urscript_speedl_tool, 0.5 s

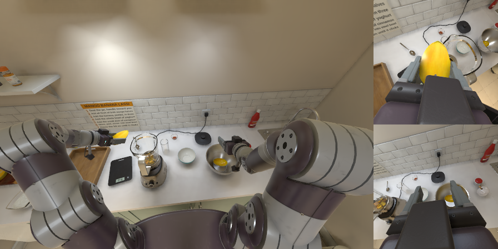R 211 498 421, -9 47 88, 99 1 10, 71. L -386 534 461, 36 70 62, 87 0 -50, 72. Base. Head -6 43. Camera 1871, 0 68 73, 100 0 0

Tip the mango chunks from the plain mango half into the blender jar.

speedl(in_tool([0.000, -0.001, 0.000, 0.00, 0.00, 0.00]), a=5) # right
rq_move(62) # right
speedl(in_tool([0.000, 0.000, 0.000, 0.00, 0.00, 0.00]), a=5) # left
rq_move(69) # left
set_base([0.001, -0.153, 0.000])
set_head([0.00, 0.00])
